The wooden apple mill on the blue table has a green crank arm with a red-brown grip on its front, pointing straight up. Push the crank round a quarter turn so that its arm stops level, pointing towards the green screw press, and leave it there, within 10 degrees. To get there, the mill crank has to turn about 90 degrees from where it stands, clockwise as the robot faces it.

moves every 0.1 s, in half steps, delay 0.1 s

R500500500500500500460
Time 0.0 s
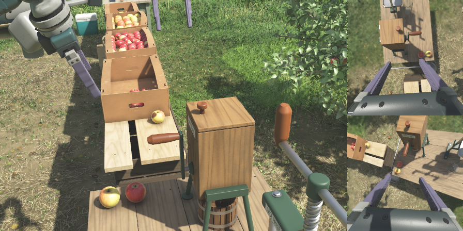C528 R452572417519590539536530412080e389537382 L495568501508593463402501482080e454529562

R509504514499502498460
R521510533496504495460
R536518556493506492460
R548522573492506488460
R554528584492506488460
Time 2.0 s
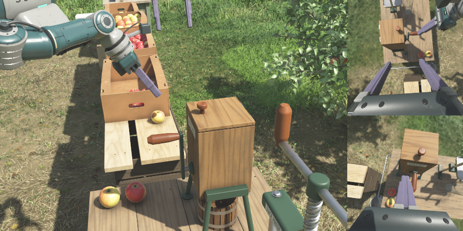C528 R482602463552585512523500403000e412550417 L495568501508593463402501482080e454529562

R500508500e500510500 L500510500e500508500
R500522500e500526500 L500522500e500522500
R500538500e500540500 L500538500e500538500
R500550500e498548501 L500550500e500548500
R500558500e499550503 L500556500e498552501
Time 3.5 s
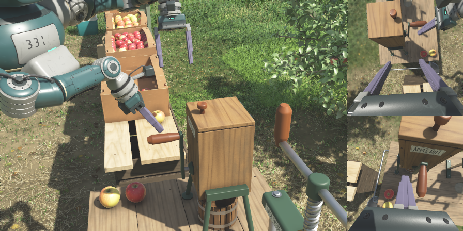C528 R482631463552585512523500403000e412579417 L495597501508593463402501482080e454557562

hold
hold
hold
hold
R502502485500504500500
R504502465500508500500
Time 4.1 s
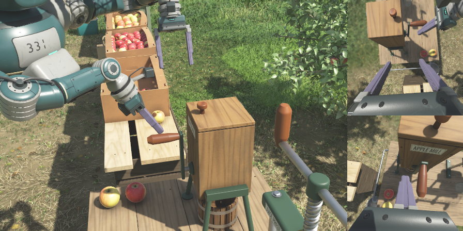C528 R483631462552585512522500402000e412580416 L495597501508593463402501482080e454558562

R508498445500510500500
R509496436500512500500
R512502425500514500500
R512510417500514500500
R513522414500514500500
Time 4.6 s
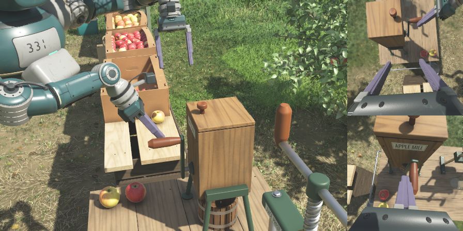C528 R485632446553585507512501401000e409579408 L495597501508593463402501482080e454558562

R512530419498514501500
R512542425497514499500
R511550427497514499500
R510556438497510499500
R507558448497508499500
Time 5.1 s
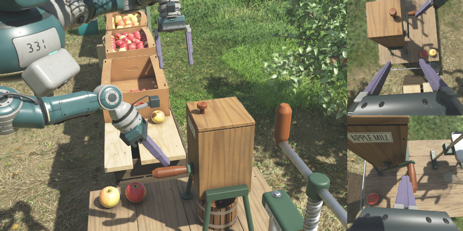C528 R488642431554584503502502400000e406583406 L495597501508593463402501482080e454558562

R505556463497506499500
R503550476498504501500
R502536487
R500526492
R499514496
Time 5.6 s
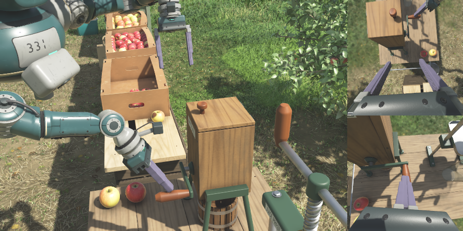C528 R489653424554584500499501400000e405586410 L495597501508593463402501482080e454558562

R499506498
hold
hold
R489478499500502500540
R481456500500502500540
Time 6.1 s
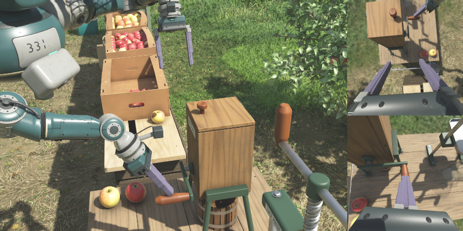C528 R487652423554584499498500400000e405586409 L495597501508593463402501482080e454558562

R473432500500500500540
R469424501500498500540
R466424500500500500540
R469430501500500500540
R475442501500500500540
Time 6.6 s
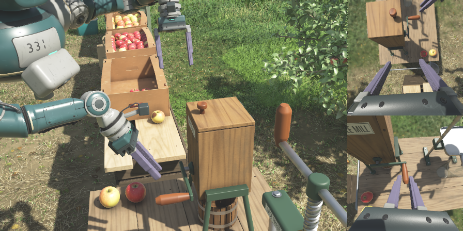C528 R480635423554584499498500400029e399581397 L495597501508593463402501482080e454558562

R482456502501500502540
R490476501501500502540
R496492501500500500533
R500500500
hold
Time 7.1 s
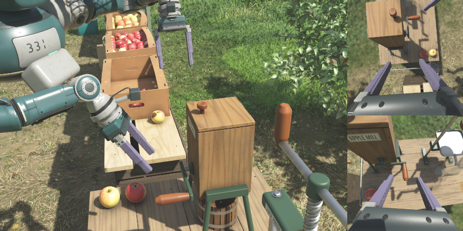C528 R478629423554584499498500400074e398579394 L495597501508593463402501482080e454558562

hold
hold
hold
hold
hold
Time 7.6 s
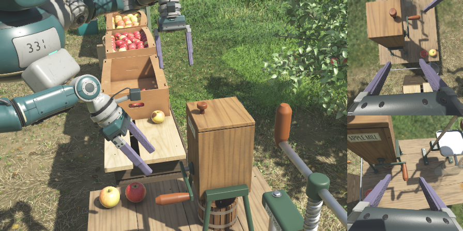C528 R478629423554584499498500400080e398579394 L495597501508593463402501482080e454558562

hold
hold
hold
hold
hold
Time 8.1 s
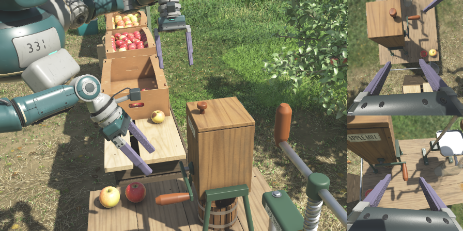C528 R478629423554584499498500400080e398579394 L495597501508593463402501482080e454558562

done
